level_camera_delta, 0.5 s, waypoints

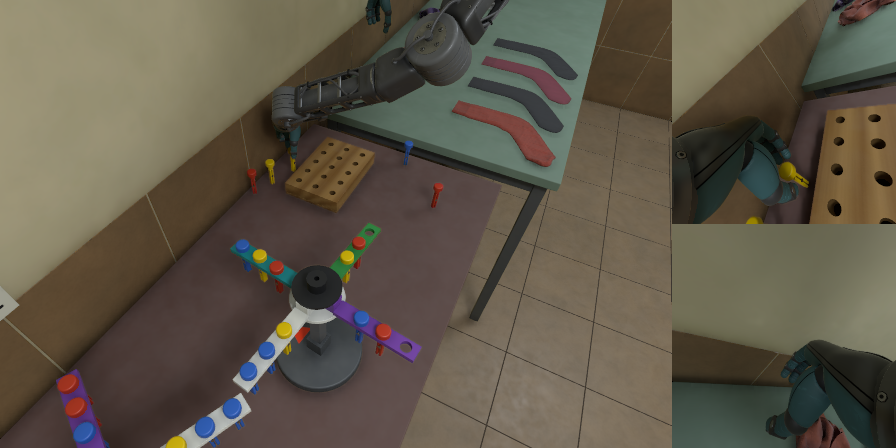R 143 549 1360, 0 100 0, -54 0 84, 60, tips 15 9 124, 21 84 125, 4 84 125, -12 85 122. L -110 717 938, 0 100 -1, 24 -1 -97, 35, tips 15 -22 124, 24 -72 126, 7 -72 125, -10 -40 66. Base. Camera 797, 1 74 67, 100 -2 0

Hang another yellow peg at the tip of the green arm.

R500501500t501500500i500500500m500500500r500500500 L500500500501499500483t500491500i500509500m500508500r500500501 B500501500
